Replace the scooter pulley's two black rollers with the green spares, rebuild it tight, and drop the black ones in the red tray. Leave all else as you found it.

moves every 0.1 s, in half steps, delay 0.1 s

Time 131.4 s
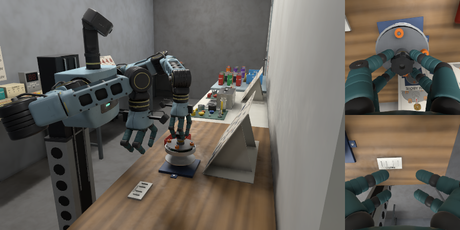C517 R476580421500600500465500406036t519474611i519526611m481526611r481474610e407545396 L508589480500600500553500585024t518519631i519479631m481481631r481521631e488527553

L497502501498660499500i500513495m500510496
L498500504498660499500t500493498i500514495m500511496r500488496
L498500504498660499500r500488496
L499500502500658500500i500513496m500507498r500487496
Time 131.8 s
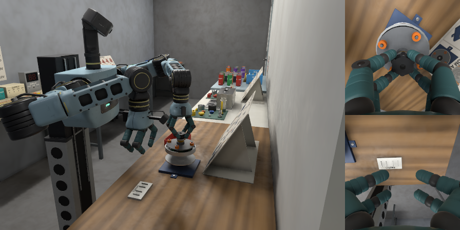C517 R476580421500600500465500406036t519474611i519526611m481526611r481474610e407545396 L508589479500600500599500512014t519513629i519483630m481488628r481519630e489530554

L501500503500658500500m500505499r500489497
L501500503500658500500t500499500i500509497m500502500r500496499
L501500503498660499500t500501501i500507498m500500501r500499500
L499500502498660499500t500503502i500502500m500498501r500500501
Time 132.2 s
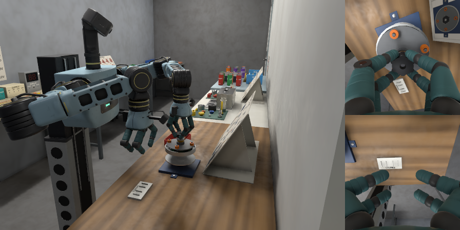C517 R476580421500600500465500406036t519474611i519526611m481526611r481474610e407545396 L508589480499600500571501430010t519512629i519486630m481489629r481515630e490533554

L499502502498660499500i500501500m500497501r500501501
L499502502498660499500t499503501i500500501r500501501
L499502502500660500500i500499500m500496501r500502500
L499502502500660500500r500503500
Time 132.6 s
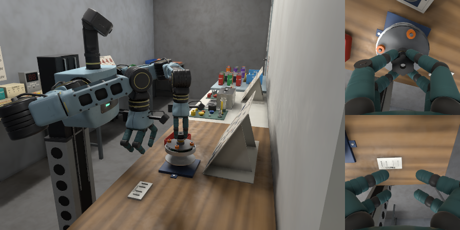C517 R476580421500600500465500406036t519474611i519526611m481526611r481474610e407545396 L508589480500600500489500401011t519513630i519485631m481488629r481515630e491535554

L497502501500660500500i500498500m500496501
L497502501498658499500t499503501
L497502501498658499500
L497502501500658500500t499502501i500501500r500500501
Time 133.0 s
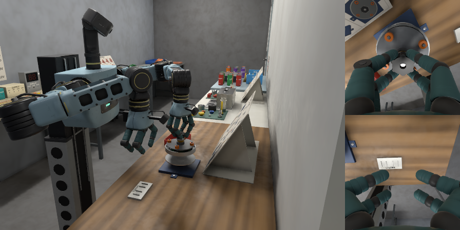C517 R476580421500600500465500406036t519474611i519526611m481526611r481474610e407545396 L508589480500600500416500446012t519513630i519485630m481487629r481516630e491537554

L497502501500660500500
L497502501500660500500r500501501
L497502503500660500500
L497502503500660500500
